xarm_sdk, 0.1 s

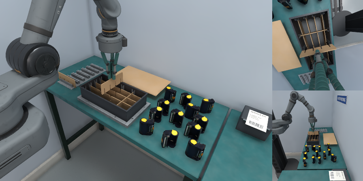R 540 35 162, 0 0 -100, -87 -49 0, 7. Base. Camera -11 -466 613, 68 45 -58, 57 -82 4
arm.set_servo_cartesian([540.2, 34.7, 162.4, 179.8, -0.1, -60.7])
arm.set_gripper_position(48)
base.move(0.0, 0.0, 0.0)

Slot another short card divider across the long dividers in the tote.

arm.set_servo_cartesian([540.2, 34.7, 154.4, 180.5, -0.2, -60.7])
arm.set_gripper_position(2)
